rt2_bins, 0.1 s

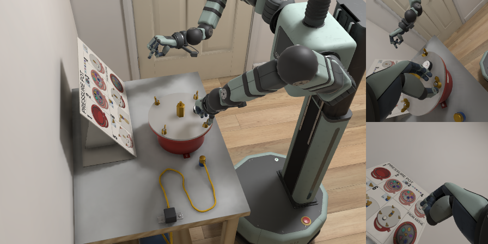R 550 -251 201, 77 30 -57, 59 4 81, 0, tips 18 37 68, 14 40 105, 5 36 63, -9 34 56. L 408 76 156, -1 0 -100, -20 98 1, 27, tips 13 -20 105, 20 -59 105, 5 -59 105, -8 -34 55. Base. Camera 677 952 1101, -14 -67 -73, -98 21 0

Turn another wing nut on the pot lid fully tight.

0 128 128 128 128 128 128 255 128 128 128 128 128 128 128 128 128 128 128 128 128 127 123 128 128 130 170 128 128 128 128 128 128 128 128 128 128 128 128 128 128 128
